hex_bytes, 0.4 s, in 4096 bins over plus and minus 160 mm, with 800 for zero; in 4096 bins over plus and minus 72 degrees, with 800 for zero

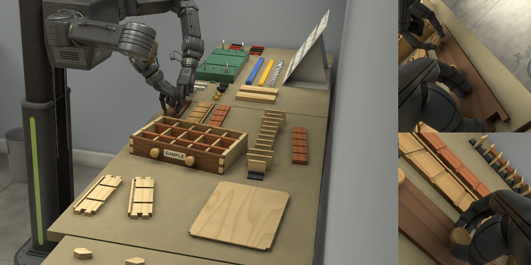R -71 685 1883, 0 100 1, 99 0 -14, 19, tips 11 24 104, 20 55 105, 6 56 105, -8 36 47, -18 35 43. L -34 695 2048, 2 100 6, 23 -6 97, 39, tips 13 -13 105, 20 -65 105, 5 -65 105, -8 -34 55, -18 -32 50. Base. Camera 720, 2 38 93, 100 -4 0

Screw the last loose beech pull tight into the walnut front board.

8017FF7FF800800800F478167FA80D7FF80F809800800800800800800800800800800805801800800800817800800800800800800800800800800800800800800800800800800
